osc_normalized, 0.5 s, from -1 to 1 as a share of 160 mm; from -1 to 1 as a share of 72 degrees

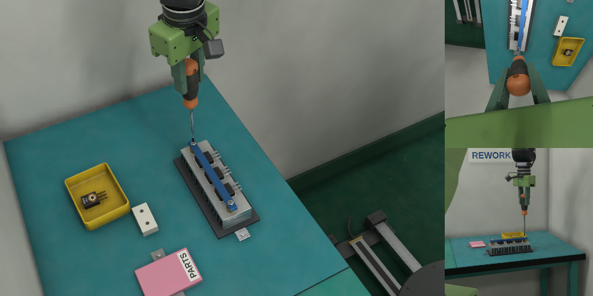R 790 -55 222, 0 0 -100, 51 86 0, 31. Base. Camera 625 533 769, 12 -64 -76, -99 -17 -1

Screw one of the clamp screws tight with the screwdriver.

[-0.003, -0.013, -0.003, 0.000, 0.000, 0.613, 0.97, 0.000, 0.000, 0.000]
